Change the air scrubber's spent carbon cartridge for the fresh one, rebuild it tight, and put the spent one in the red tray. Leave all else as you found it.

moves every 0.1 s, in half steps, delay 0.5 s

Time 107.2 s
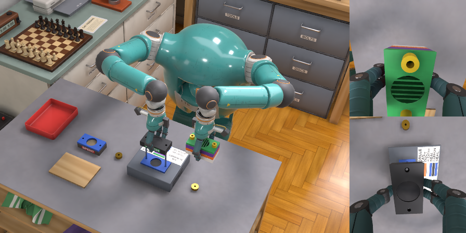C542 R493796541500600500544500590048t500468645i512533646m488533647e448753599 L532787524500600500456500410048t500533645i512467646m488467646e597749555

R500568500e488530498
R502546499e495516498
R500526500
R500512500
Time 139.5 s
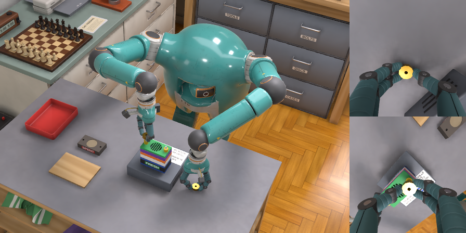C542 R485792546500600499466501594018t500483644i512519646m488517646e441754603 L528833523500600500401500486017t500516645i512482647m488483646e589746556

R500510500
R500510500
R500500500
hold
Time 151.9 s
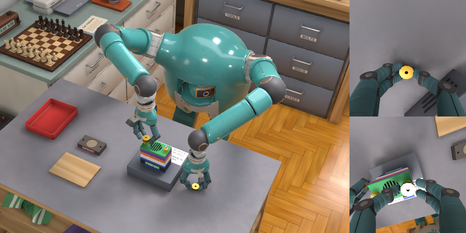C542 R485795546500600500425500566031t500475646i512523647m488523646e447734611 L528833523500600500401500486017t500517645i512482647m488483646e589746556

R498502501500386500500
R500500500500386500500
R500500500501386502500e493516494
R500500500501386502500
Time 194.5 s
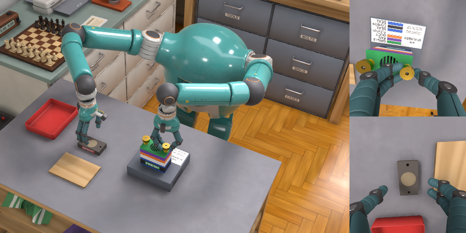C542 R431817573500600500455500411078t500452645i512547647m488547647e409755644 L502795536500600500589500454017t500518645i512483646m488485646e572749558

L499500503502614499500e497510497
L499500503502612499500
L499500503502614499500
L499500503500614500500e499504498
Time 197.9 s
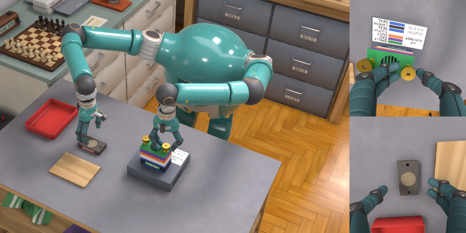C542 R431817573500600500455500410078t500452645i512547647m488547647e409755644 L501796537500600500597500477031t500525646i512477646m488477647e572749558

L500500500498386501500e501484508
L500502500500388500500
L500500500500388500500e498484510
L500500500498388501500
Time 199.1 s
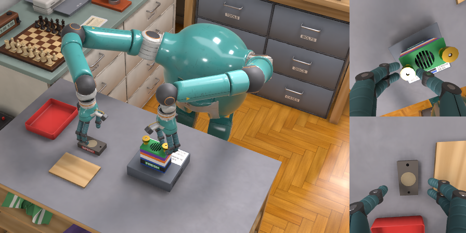C542 R431817573500600500455500410078t500452645i512547647m488547647e409755644 L501796536500600500436500577031t500525646i512477646m488477647e571740563

L500500500500542500500t500489496i500506498m500505498
L499500498500588500500t500484494i500511496m500510496
L499500498500610500500t500483493i500513495m500511496e505516487
L502500499500614500500i500514495m500512496
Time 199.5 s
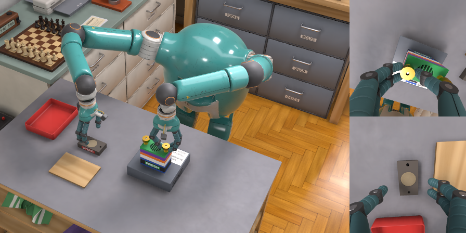C542 R431818573500600500455500410078t500452645i512547647m488547647e409755644 L501795537500600500400500507021t500521646i512483647m488484647e570736566

L502500499502614499500t500484493
L499500498502612499500e503516492
L499500498502612499500
L499500498500614500500
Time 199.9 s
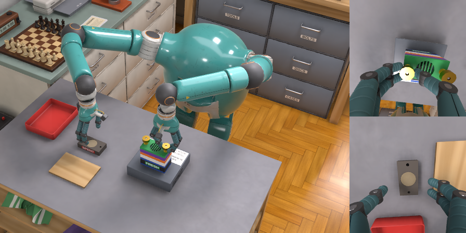C542 R431817573500600500455500411078t500452645i512547647m488547647e409755644 L501796537500600500411500547018t500519645i512483647m488484646e570737565

L499500498502614499500e503516492
L499500498502614499500
L498500501502612499500e500514494
L498500501503612501500
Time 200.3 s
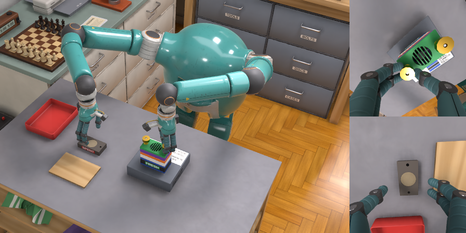C542 R431818573500600500455500410078t500452645i512547647m488547647e409755644 L501796537500600500475500597017t500519645i512484646m488485646e571741562

L498500501502612499500e500512496
L498500501500614500500
L498500501500614500500e500510496
L498500501502614499500
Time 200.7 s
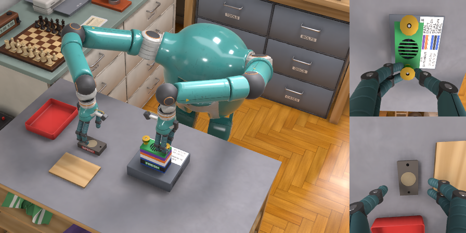C542 R431817573500600500455500411078t500452645i512547647m488547647e409755644 L502796537501600500556500583017t500519645i512484646m488486646e572744560

L498500501502614499500
L498500501502614499500e498512496
L498500501500614500500
L498500501500614500500e499506498
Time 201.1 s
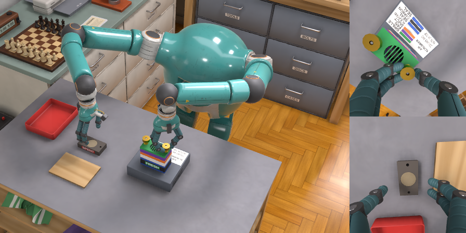C542 R431817573500600500455500411078t500452645i512547647m488547647e409755644 L502796536500600500600500505017t500519645i512484646m488486646e572748558

L498500501502612499500
L498500501502612499500
L498500501500614500500e498510496
L498500501500614500500
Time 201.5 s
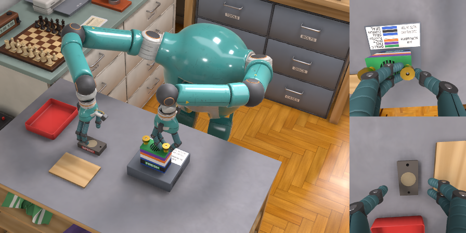C542 R431817573500600500455500411078t500452645i512547647m488547647e409755644 L502796536500600500570500429017t500519645i512484646m488486646e572751557

L498500501500614500500
L500500500500614500500e497506497
L500500500500612500500
L500500500500604500500t500487495i500509496m500508497
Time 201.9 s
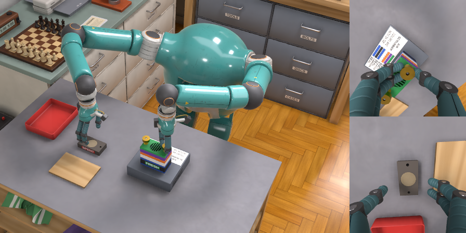C542 R431817573500600500455500410078t500452645i512547647m488547647e409755644 L501796536500600501505501400017t500519645i512484646m488486646e571753557

L500500500500568500500t500496499i500503499m500503499
Lt500501500i500499500m500499500
Lt500502500i500498500m500498500
Lt500503500i500497500m500497500
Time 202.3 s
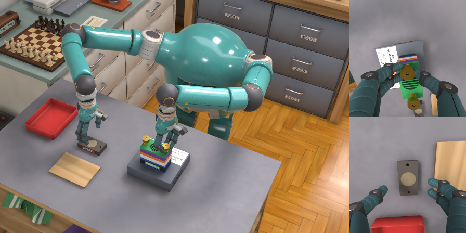C542 R431818573500600500455500410078t500452645i512547647m488547647e409755644 L501796536500600500422500437017t500519645i512484646m488485646e571755556

Lt500504500i500496500m500496500
Lt500504500i500495500m500493500
Lt500502500
Li500498500m500497500
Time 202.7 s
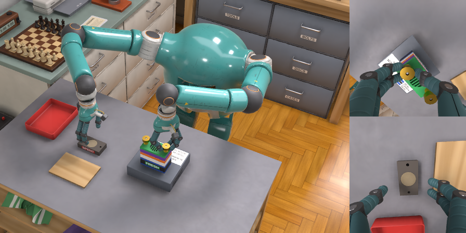C542 R431817573500600500455500411078t500452645i512547647m488547647e409755644 L501796536500600500407500463021t500521646i512482647m488484647e571756556

Lm500499500
hold
hold
L500500500500454500500e499488503
L500500500500408500500
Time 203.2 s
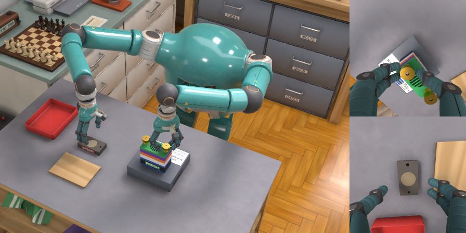C542 R431817573500600500455500411078t500452645i512547647m488547647e409755644 L501796536500600500407500463030t500525646i512477647m488478647e571756556

L500500500500390500500
L500502500500386500500e499492503
L500500500498388501500
L500498500498386501500
L500498500500386500500e500488504
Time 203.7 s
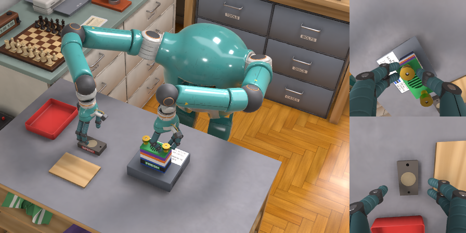C542 R431817573500600500455500411078t500452645i512547647m488547647e409755644 L501796536500600500418500443031t500525646i512477647m488477647e571755556

L500500500500388500500
L500500500498388501500
L500502500500388500500e502490504
L500500500500386500500
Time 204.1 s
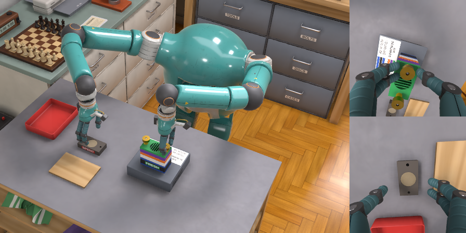C542 R431818573500600500455500410078t500452645i512547647m488547647e409755644 L501796536500600500487500401031t500525646i512477647m488477647e571753556

L500498500500386500500e500484506
L500500500498388501500
L500500500498388501500
L500502500500386500500e500488506
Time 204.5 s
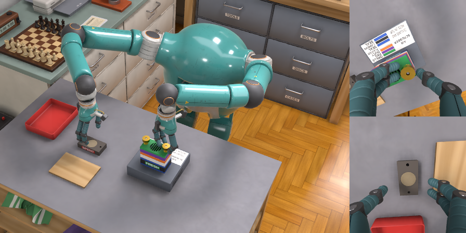C542 R431817573500600500455500411078t500452645i512547647m488547647e409755644 L501796536500600500565500424031t500525646i512477647m488477647e572752557

L500500500500386500500
L500498500498388501500
L500500500498388501500e501482508
L500500500498386501500
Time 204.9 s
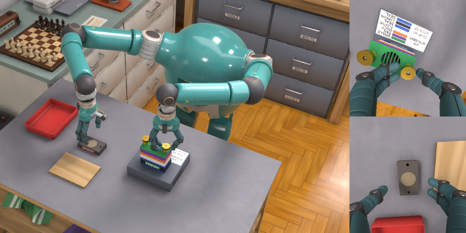C542 R431817573500600500455500411078t500452645i512547647m488547647e409755644 L501796536500600500600500507031t500525646i512477647m488477647e572748558

L501500502500388500500
L500500500500388500500e499486509
L500500500498386501500
L500500500498386501500e498480512
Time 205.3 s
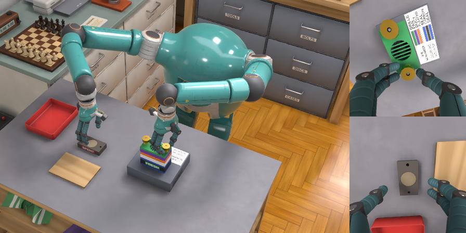C542 R431817573500600500455500410078t500452645i512547647m488547647e409755644 L501796536500600500569500572031t500525646i512477647m488477647e572746559

L500500500498386501500
L500498500498388501500
L500500500500388500500t500495500i500504500m500504500e496482512
L500500500500388500500t500492500i500507500m500507500
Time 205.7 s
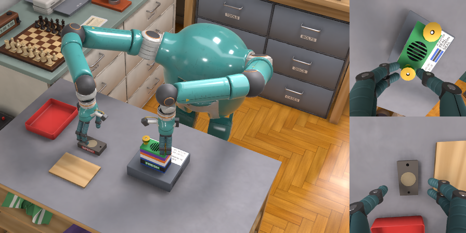C542 R431818573500600500455500411078t500452645i512547647m488547647e409755644 L501796536500600500493500600031t500525646i512477647m488477647e571743561

L500498500498394501500t500494498i500505499m500505499
L500500500498432501500t500488495i500510497m500510497
L501500497500476500500t500481492i500514495m500513495
Lt500480491i500514494m500513495
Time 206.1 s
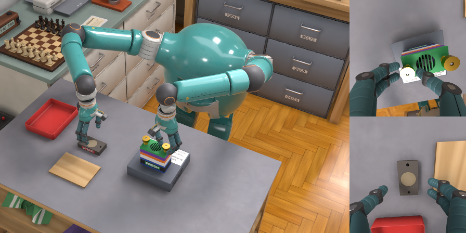C542 R431817573500600500455500410078t500452645i512547647m488547647e409755644 L501796536500600500421500562031t500525646i512477647m488477647e571739563

L501498497500500500500t500480491i500515494m500513495
L501498497500508500500
L501498497500546500500e504504498
L501498497500590500500i500515494
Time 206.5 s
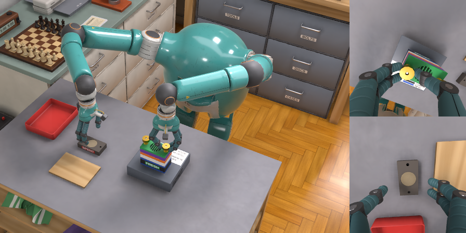C542 R431817573500600500455500411078t500452645i512547647m488547647e409755644 L501796537500600500400500506019t500519645i512482646m488484646e570736565

L501498497500610500500
L501500497500616500500e506514489
L501500497500616500500
L501498497502616499500
